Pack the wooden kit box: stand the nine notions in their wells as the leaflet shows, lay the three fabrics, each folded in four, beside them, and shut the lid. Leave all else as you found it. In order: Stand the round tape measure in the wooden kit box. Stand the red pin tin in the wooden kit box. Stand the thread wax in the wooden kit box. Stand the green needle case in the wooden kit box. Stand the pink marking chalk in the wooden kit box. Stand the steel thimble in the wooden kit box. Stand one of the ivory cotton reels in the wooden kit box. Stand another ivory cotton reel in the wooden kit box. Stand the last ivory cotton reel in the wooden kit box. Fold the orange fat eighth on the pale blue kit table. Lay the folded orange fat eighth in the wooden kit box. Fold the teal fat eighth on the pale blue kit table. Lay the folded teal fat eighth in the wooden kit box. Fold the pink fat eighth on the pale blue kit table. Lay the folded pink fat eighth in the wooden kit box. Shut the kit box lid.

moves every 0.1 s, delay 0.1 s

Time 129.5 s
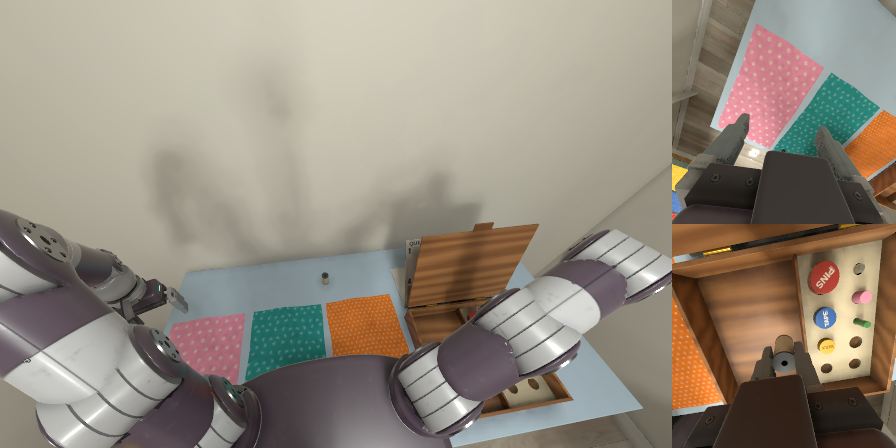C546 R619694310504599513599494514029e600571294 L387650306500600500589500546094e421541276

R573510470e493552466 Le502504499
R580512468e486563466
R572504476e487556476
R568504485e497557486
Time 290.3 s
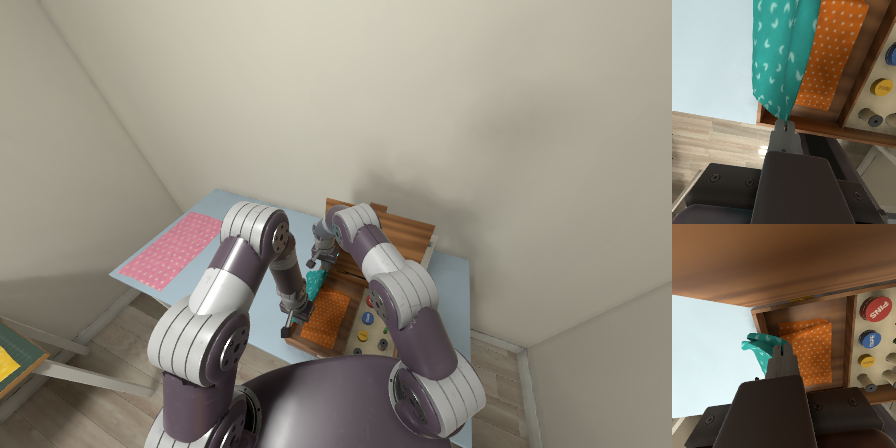C546 R489694375500600500593500463002e511588331 L470695321499600499593500463002e467569311

hold
hold
hold
hold
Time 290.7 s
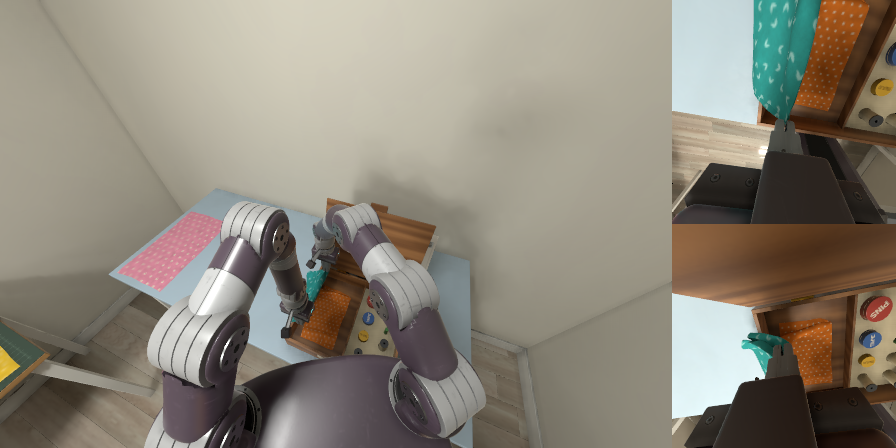C546 R489694374500600500593500463002e510588331 L470695321499600499593500463002e467569311

hold
hold
hold
hold
R502505498 L502506498
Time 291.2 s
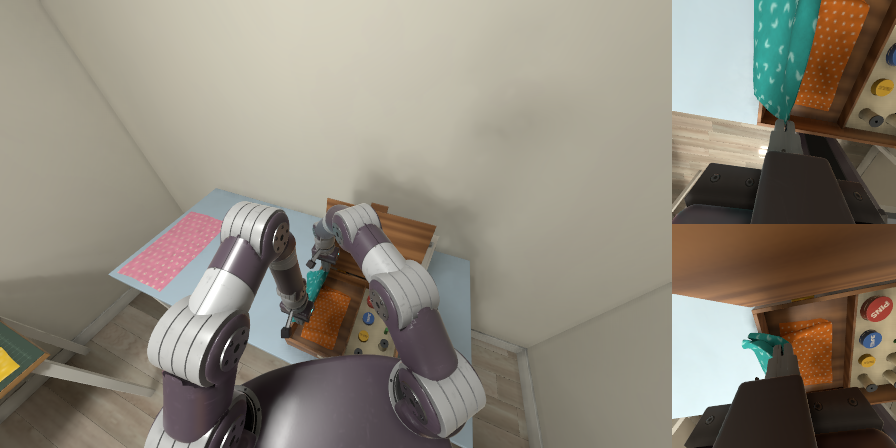C546 R489694374500600500593500463002e511588331 L470695321499600499593500463002e467569311

R504513497 L504513497
R506521497e500508504 L506521496e506521502
R507525497e499507506 L507526496e506526499
R509528495e499508508 L508528496e507528498
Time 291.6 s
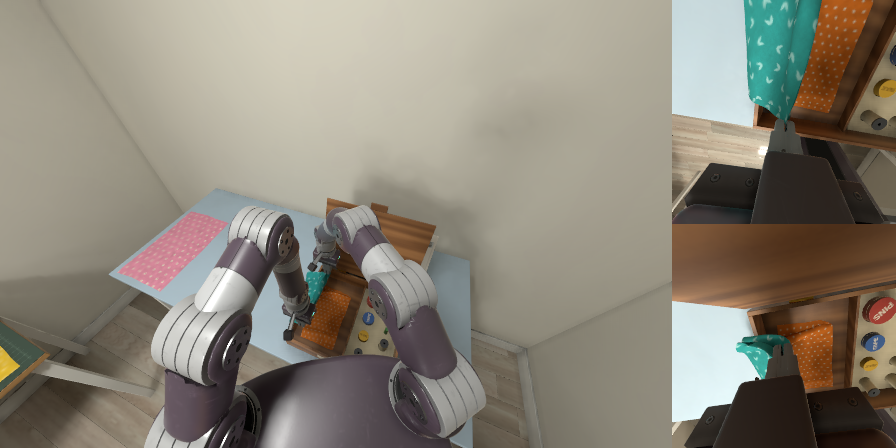C546 R491700374500600500593500463002e510591333 L471701320499600499593500463002e469576312

R510527495e500508506 L509526495e508527498
R511528495 L511527494
R512528494 L512527494
R513525493 L514525493
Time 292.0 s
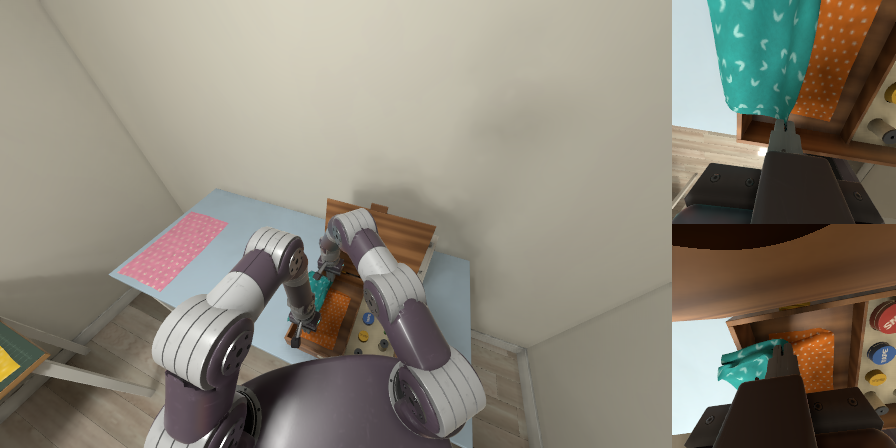C546 R496715372500600500593499463002e511600337 L476716318499600498593500463002e473589310

R515523493 L516523492
R519519492 L518520491
R522516490 L521517490
R521511490 L521512490
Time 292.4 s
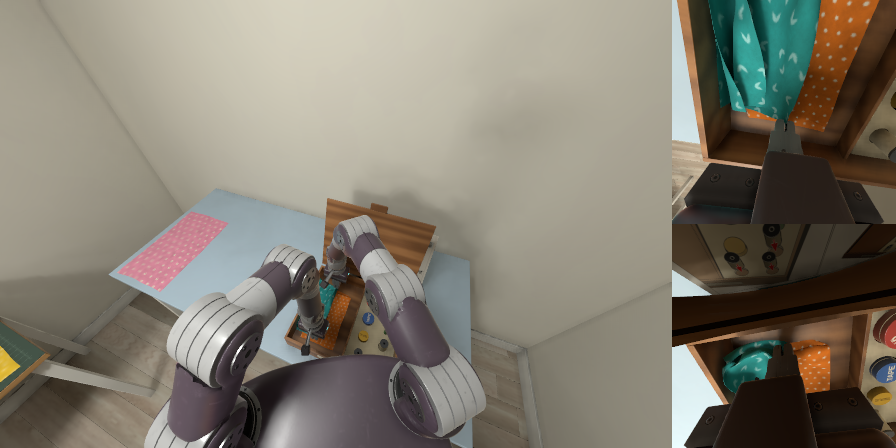C546 R502723369500600500593500463002e515605339 L482724316499600499593500463002e479598307

R520508491 L520508490
R517505492 L518505491
R515503492 L516504492
R512502493 L512502493
